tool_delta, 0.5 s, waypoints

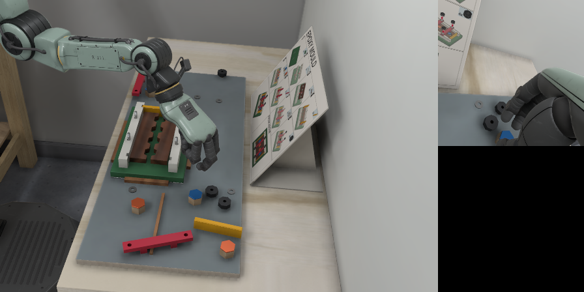R -3 770 887, 0 100 3, 76 1 -64, 24, tips 19 35 149, 31 78 150, 8 78 150, -13 48 79. Base. Camera 892, 4 64 77, 100 -7 0

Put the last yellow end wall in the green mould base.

R480537499499499536499i500500500m500500500r500500499 B500500500
